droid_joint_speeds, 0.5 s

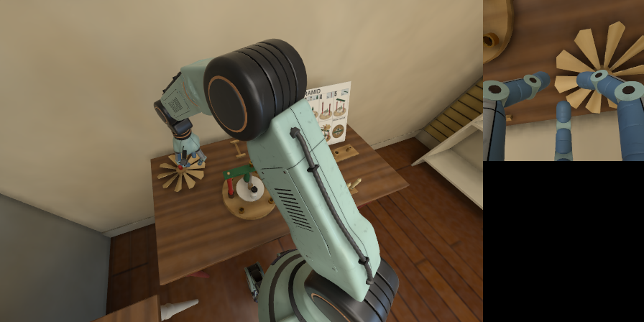R joints -25 34 88 -5 52 -20, 490 230 153, -1 -1 -100, 67 74 -2, 34, tips 0 -25 147, 22 13 147, -22 13 146. Torso joints 284. Base. Camera 40 186 725, 55 -19 -81, -33 -94 0

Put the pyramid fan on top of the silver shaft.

[-0.08, 0.55, -0.79, 0.01, 0.25, 0.03, 0.76, 0.000, 0.000, 0.000, 0.000, 0.000, 0.000, 0.000, 0.000, 0.000, 0.000, 0.000, 0.000, 0.000]
